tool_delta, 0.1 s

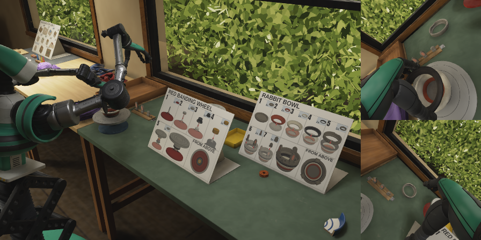R -250 560 1698, 0 100 1, 60 -1 80, 96, tips 15 -22 117, 21 116 120, 4 116 119, -13 117 115, -29 114 95. L -416 765 1747, 0 100 2, -74 2 -68, 96, tips 15 15 121, 21 -109 123, 4 -109 124, -13 -106 122, -27 -98 106. Base. Camera 1713, -3 45 89, 100 6 0

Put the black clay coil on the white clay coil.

R501500501t499500499i501504497m500500500r500500501l500500500 L508500511502502500498t498481503i499511504m500509502r501507502l500500500 B500500500
